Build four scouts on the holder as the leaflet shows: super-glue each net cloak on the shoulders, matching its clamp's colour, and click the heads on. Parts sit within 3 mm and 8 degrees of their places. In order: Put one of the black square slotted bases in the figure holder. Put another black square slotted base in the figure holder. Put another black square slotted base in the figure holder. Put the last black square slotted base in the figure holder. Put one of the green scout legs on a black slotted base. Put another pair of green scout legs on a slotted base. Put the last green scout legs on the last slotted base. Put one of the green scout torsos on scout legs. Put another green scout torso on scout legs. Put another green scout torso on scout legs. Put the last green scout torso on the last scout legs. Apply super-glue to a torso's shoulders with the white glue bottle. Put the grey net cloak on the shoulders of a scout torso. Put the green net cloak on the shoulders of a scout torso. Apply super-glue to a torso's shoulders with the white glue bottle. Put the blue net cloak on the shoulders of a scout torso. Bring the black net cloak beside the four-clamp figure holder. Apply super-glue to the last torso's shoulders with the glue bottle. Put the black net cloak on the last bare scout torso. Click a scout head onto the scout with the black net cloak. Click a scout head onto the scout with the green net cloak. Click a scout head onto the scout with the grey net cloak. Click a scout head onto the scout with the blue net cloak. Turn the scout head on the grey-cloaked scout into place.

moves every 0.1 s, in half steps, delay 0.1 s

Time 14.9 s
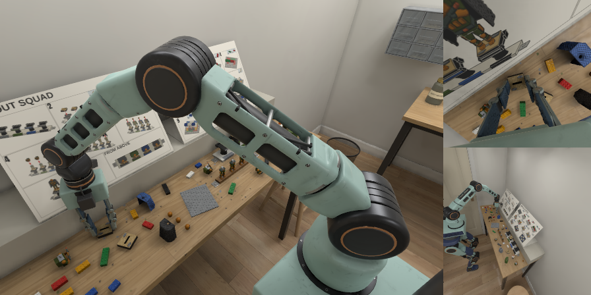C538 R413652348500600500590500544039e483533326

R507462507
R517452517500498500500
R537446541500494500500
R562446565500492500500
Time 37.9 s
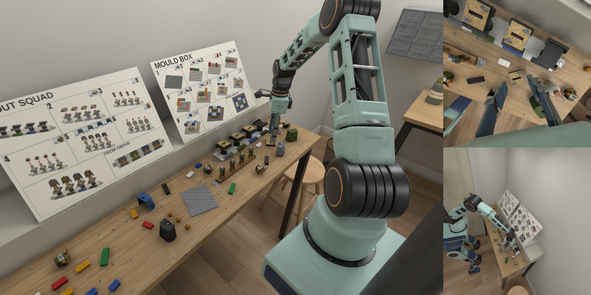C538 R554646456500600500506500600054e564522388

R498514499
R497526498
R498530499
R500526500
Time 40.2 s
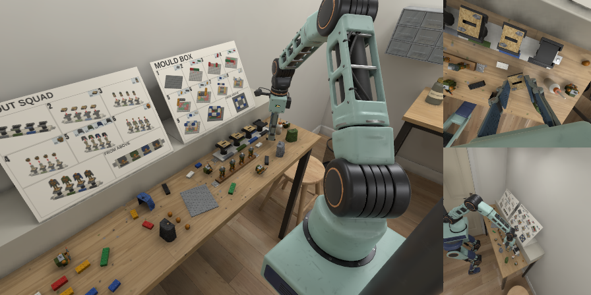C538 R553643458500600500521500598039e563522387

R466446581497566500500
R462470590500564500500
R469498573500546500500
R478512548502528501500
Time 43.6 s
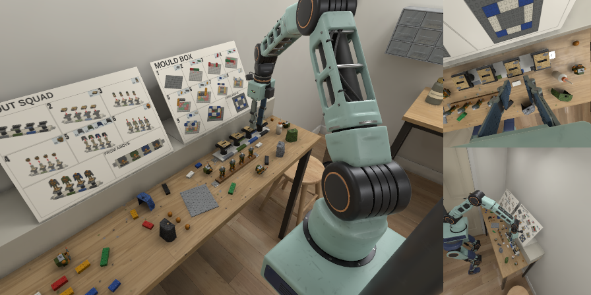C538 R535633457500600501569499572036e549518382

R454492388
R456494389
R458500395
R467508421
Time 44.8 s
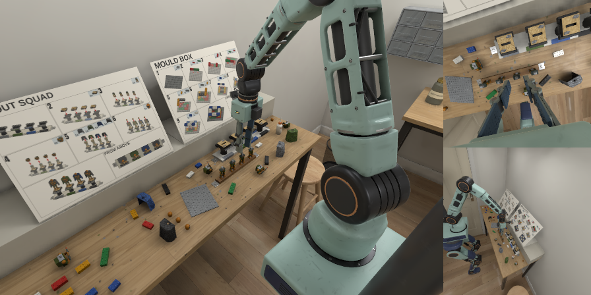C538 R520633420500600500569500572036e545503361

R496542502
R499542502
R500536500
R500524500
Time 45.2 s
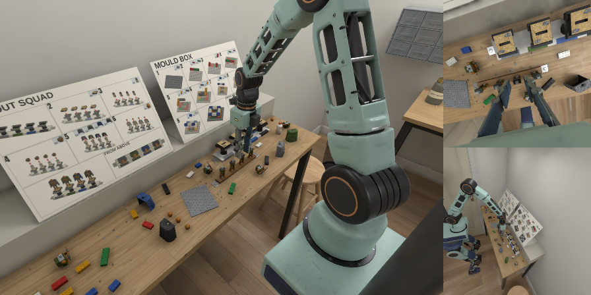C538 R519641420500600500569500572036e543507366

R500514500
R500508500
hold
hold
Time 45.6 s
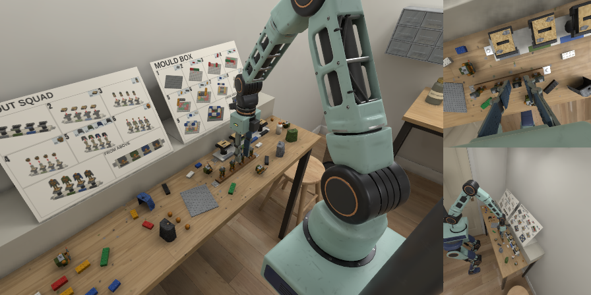C538 R519645420500600500569500572036e542508368

R500498500500500500478
hold
R500500500
hold
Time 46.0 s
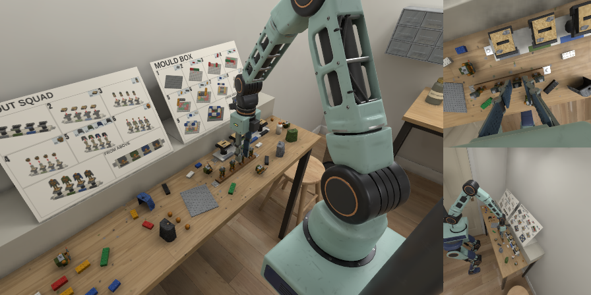C538 R519645420500600500569500572024e542508368

hold
hold
R500488500
R500472503
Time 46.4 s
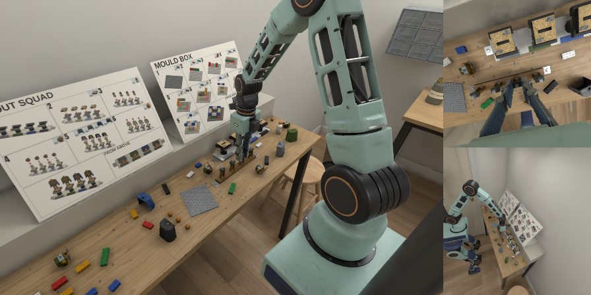C538 R519645420500600500569500572022e542508368

R498460520
R495454543
R492450570
R492446589
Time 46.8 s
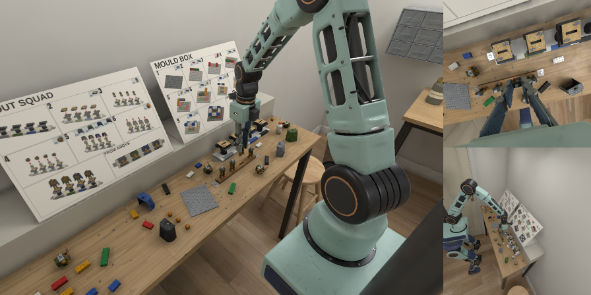C538 R518636427500600500569500572022e543507366

R490450595
R489460592
R492482570
R494496547
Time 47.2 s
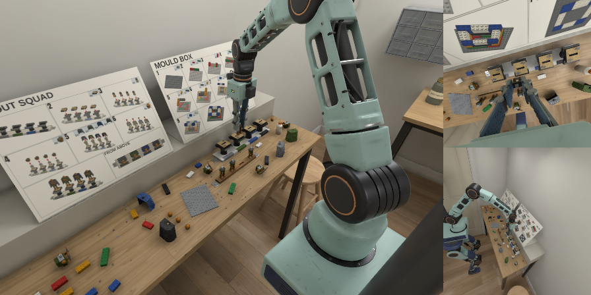C538 R517626447501600499569500572022e543512374

R497502522502500501500
hold
hold
hold
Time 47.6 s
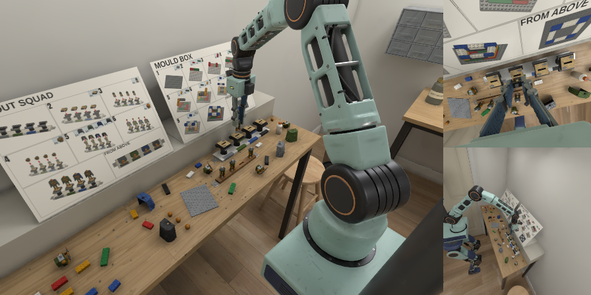C538 R516626451500600500569500572022e542516378

R499514502
R499526504
R500526503
R500518500
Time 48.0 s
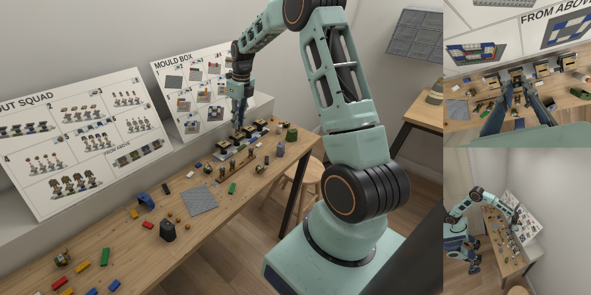C538 R516630451500600500569500572022e542517379

R500514500
R500512500
R500512500
R500510500
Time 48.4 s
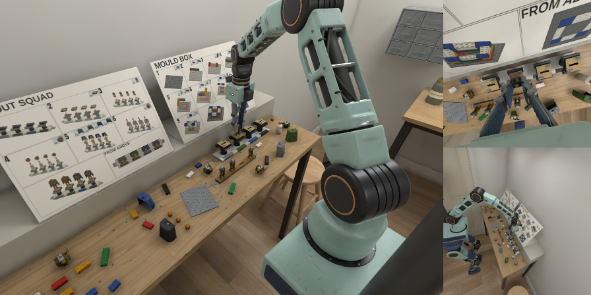C538 R516633451500600500569500572022e541518380

hold
hold
R500504500500498500510
hold
hold
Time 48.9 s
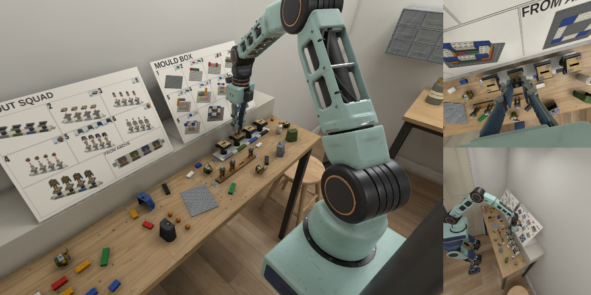C538 R516633451500600500569500572024e541518380

R500500500
hold
hold
R500492500
R500480500
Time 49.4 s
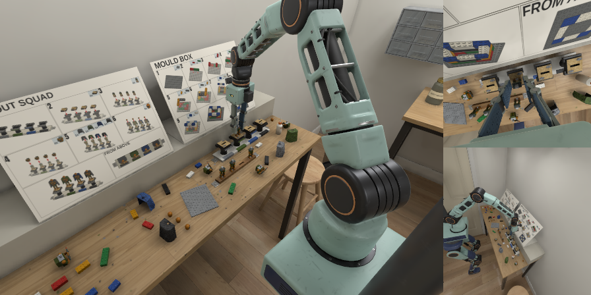C538 R516634451500600500569500573032e541518380

R500468500
R498460496500500500504
R493460475
R485464451
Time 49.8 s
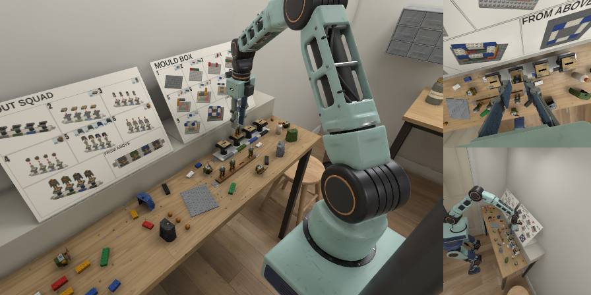C538 R516628451500600500569500573032e542516378

R475482417
R466500391
R464514377
R464522377498502499500
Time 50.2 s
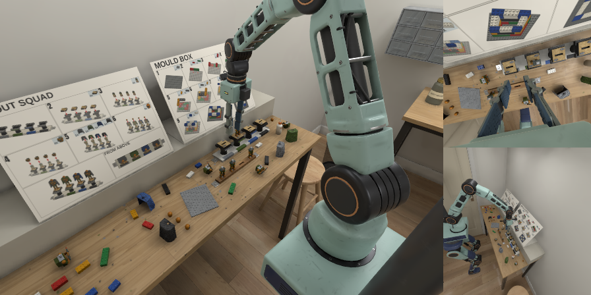C538 R511623434500600500569500573036e542507366

R465530383
R467532389
R476532412
R484530443
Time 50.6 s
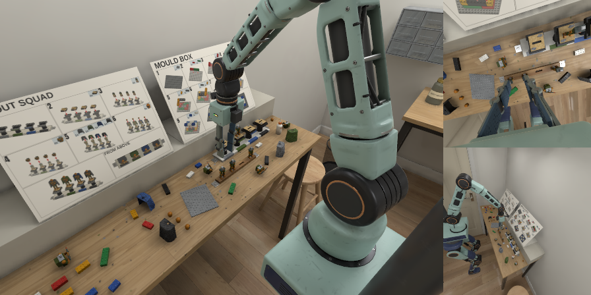C538 R502630406500600501569499572036e540501354

R493518475
hold
hold
hold
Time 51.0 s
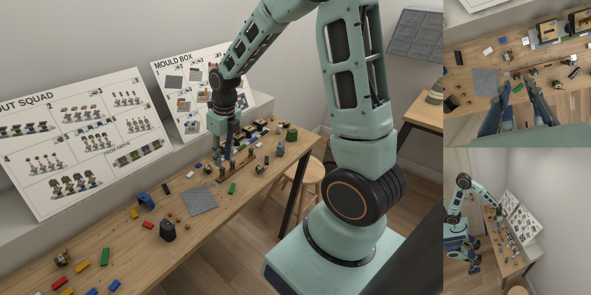C538 R501633401500600500569500572036e539501352

R497516500
R496530502
R497542500500502500500
R499544502
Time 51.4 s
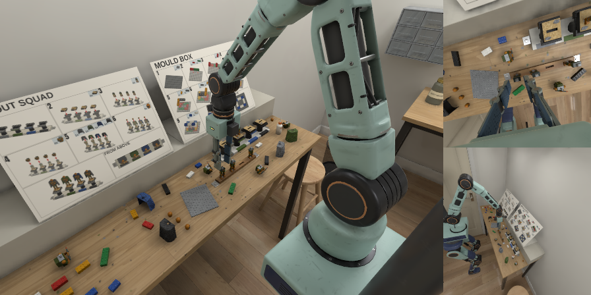C538 R500638401500600500569500572036e537502355

R500536500
R500524500
R500514500
R500506500
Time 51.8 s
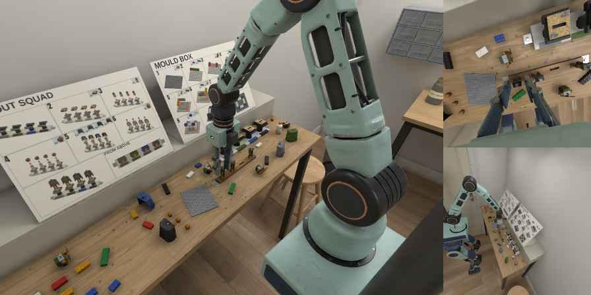C538 R500645401500600500570500571036e534505359

hold
hold
R500500500500500500478
hold
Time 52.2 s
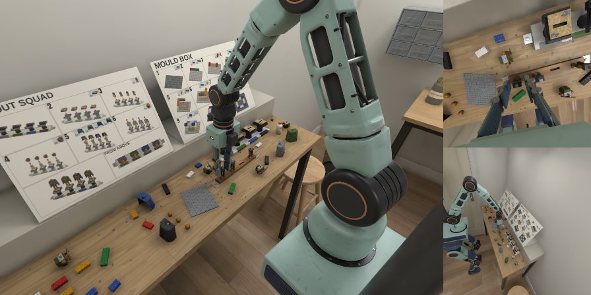C538 R500645401500600500570500571036e534506359

hold
hold
hold
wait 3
R500486500500500500490
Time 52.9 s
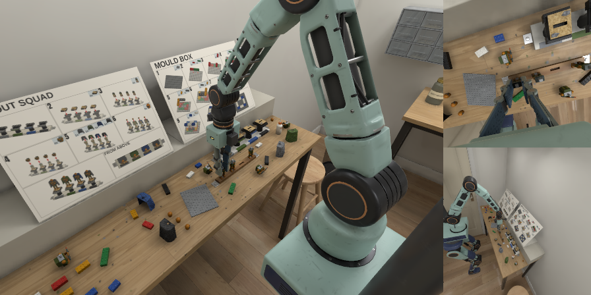C538 R500645401500600500570500571022e534506359

R500470503
R502452518
R501442540
R503442573
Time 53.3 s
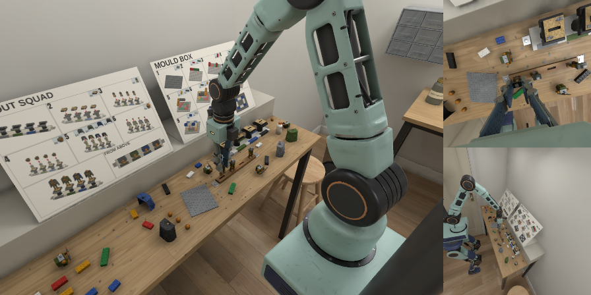C538 R500639403500600500570500571022e536504357

R505448601
R505458616500498500500
R504470613
R504488588
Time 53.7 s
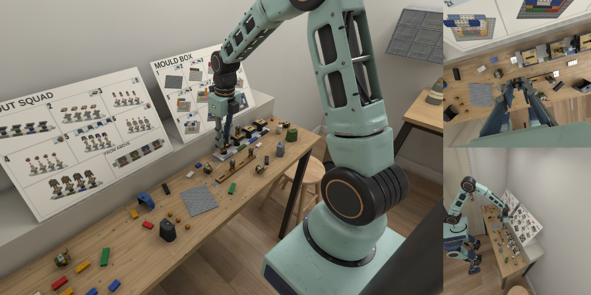C538 R501627423500600499570500572022e538506362

R504502561
R501506530
hold
hold
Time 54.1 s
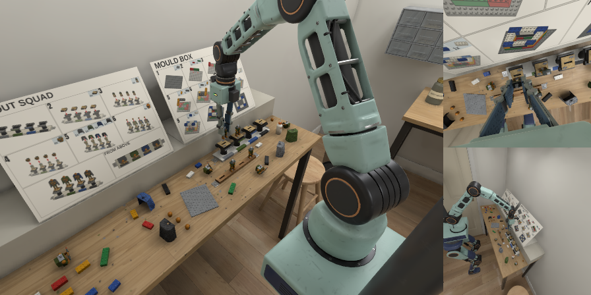C538 R502626437500600499569500572022e537511370

hold
R500512500
R500524500
R500526500
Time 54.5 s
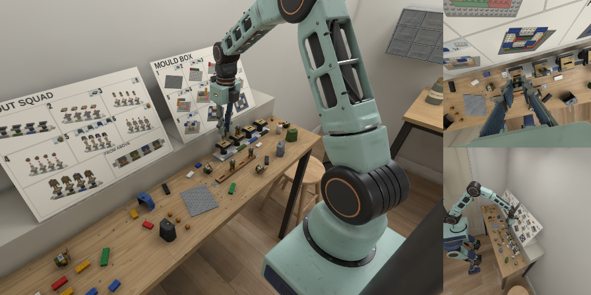C538 R502627437500600500569500572022e537512370

R499518502
R500514500
R500512500
R500512500
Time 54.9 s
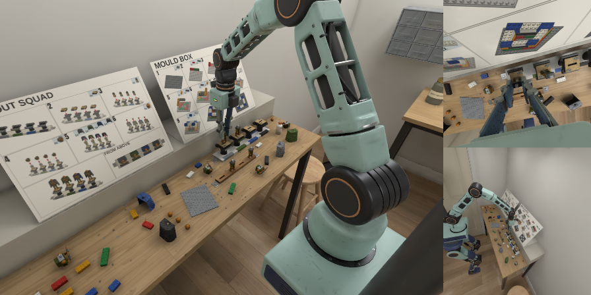C538 R502632437500600500569500572022e536513372

R500510500
R500506500
hold
hold
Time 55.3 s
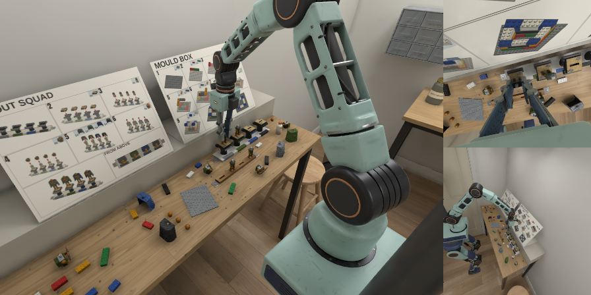C538 R502633437500600500569500572022e536514373

R500504500500500500510
hold
hold
hold
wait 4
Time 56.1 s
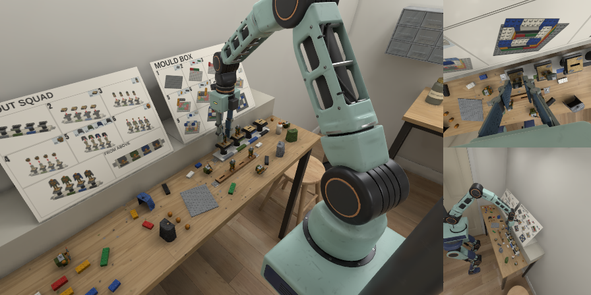C538 R502634437500600500569500572032e535514373

hold
hold
R500490500
R500480500
R500468500
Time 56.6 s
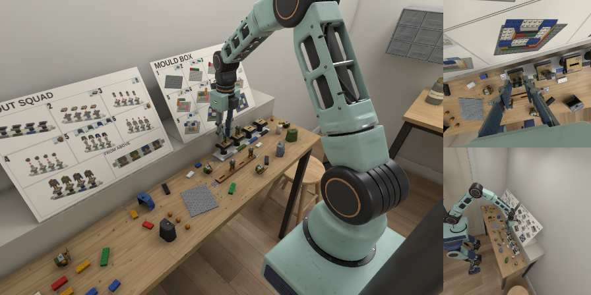C538 R502633437500600500569500572032e536514373

R501462498500500500504
R505458486
R509464472
R517486444
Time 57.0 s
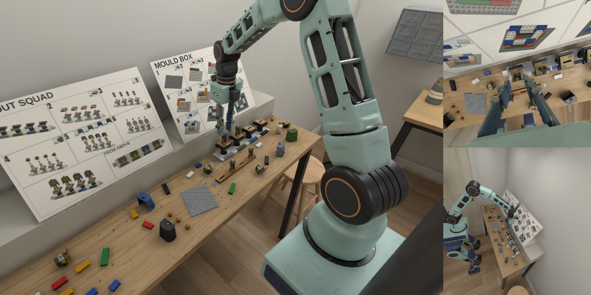C538 R503624435500600500569500572036e538510369

R523510421
R527530412
R526540413
R520540436
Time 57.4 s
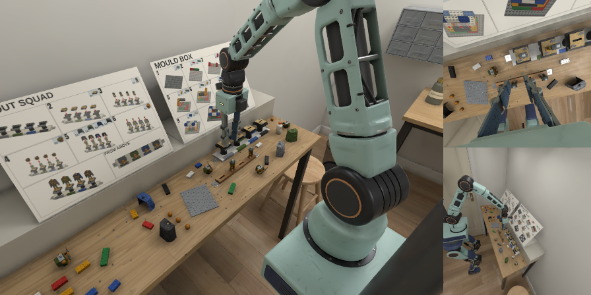C538 R508627418500600501569500572036e541503359

R512534462
R506520485
hold
hold
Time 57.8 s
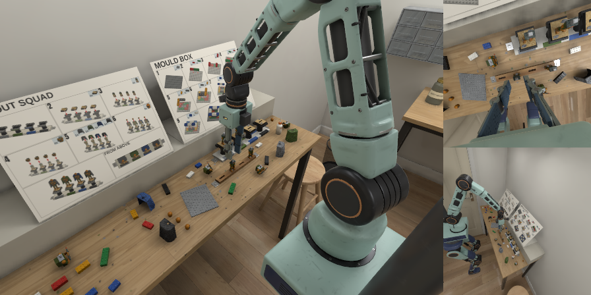C538 R510633411500600500569500572036e542502357

hold
R498516499
R498532499
R498542499
R500542500
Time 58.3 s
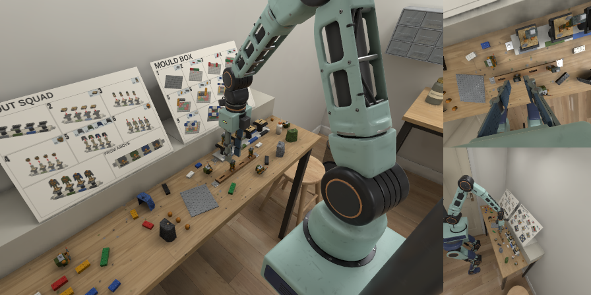C538 R510638411500600500569500572036e541503359

R500536500
R500526500
R500514500
R500506500
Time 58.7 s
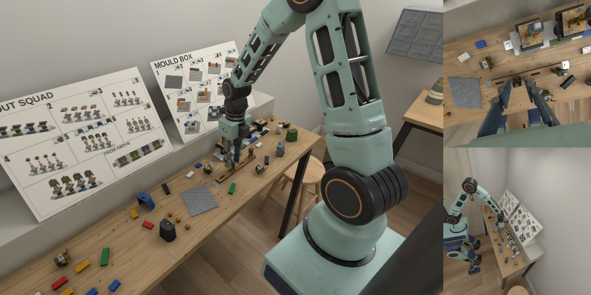C538 R510644411500600500569500572036e538506363

R500502500
hold
R500500500500500500478
hold
hold
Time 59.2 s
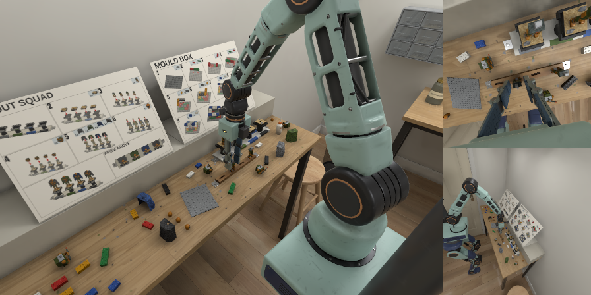C538 R510645411500600500569500572035e538507364

hold
hold
hold
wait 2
R500486500
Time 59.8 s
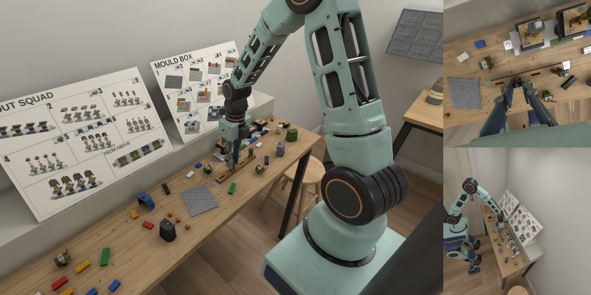C538 R510645411500600500569500572022e538507364

R502472504
R508464523
R517460549
R527456577
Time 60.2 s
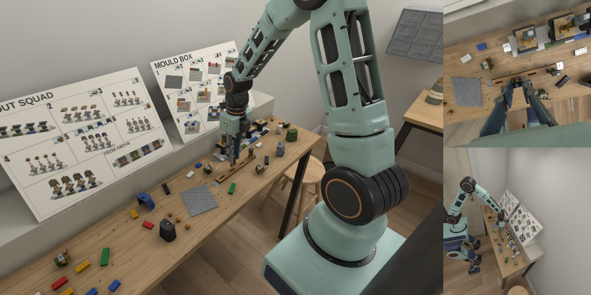C538 R511639414500600500569500572022e540505362

R533456596
R539458605
R541458609
R539460608
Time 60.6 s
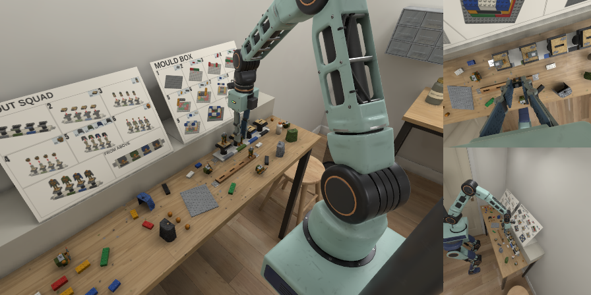C538 R519629435500600499569500572022e544507368

R538466607502500501500
R538476607
R535490600
R525510573
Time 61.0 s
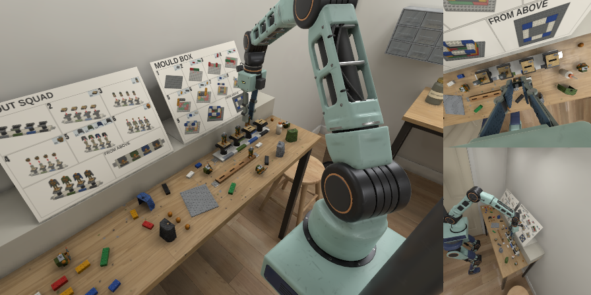C538 R527623458500600499569501572022e547516379

R515524542
R506520516
hold
hold
